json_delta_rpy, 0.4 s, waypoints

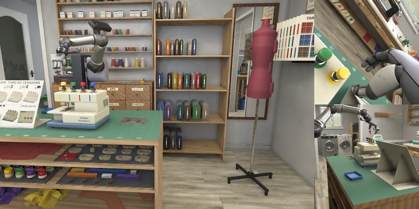R 59 -674 319, 0 0 -100, -4 -100 0, 38, tips 13 14 104, 20 65 105, 5 65 105, -9 34 56. Base. Camera 722 -1871 388, -7 98 -21, 100 8 0

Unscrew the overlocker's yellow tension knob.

{"arm": {"position": {"x": 9.3, "y": -5.5, "z": -13.9}, "rotation": {"roll": -0.1, "pitch": 0.0, "yaw": -51.1}, "thumb": {"thumb_x": -0.1, "thumb_y": 0.2, "thumb_z": 0.0}, "index": {"index_x": 0.0, "index_y": -0.3, "index_z": 0.0}, "middle": {"middle_x": 0.0, "middle_y": 0.2, "middle_z": 0.1}, "ring": {"ring_x": 0.0, "ring_y": 0.0, "ring_z": 0.1}}, "base": {"forward": -0.1, "left": 0.0, "turn_left": 0.0}}
